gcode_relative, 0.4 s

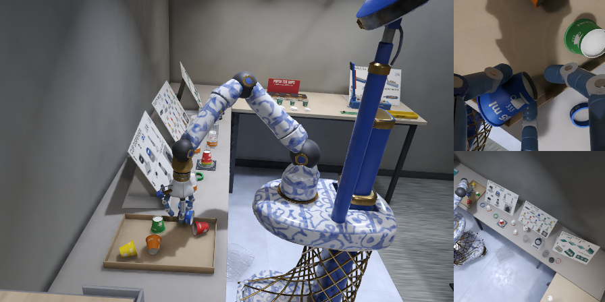R 502 149 103, 4 7 -100, 31 -95 -6, 41, tips 0 -29 146, 23 13 145, -25 15 147. Base. Camera 358 1111 877, -1 -89 -46, -100 -3 7

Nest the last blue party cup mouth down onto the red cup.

G91 G1 X15.8 Y-105.4 Z36.8 A1.1 B-19.7 C6.1 S36.7
